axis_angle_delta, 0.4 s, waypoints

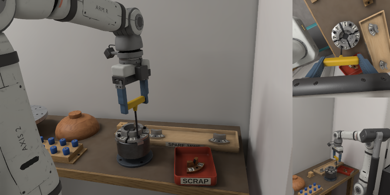R 393 -62 201, -1 0 -100, 95 -32 -1, 81. Camera -198 -310 438, 89 32 -32, 31 -95 -8

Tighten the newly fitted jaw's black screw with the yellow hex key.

position: 0.3 -0.2 0.0; rotation: 0.01 0.00 1.00 49.5; gripper: 7.2
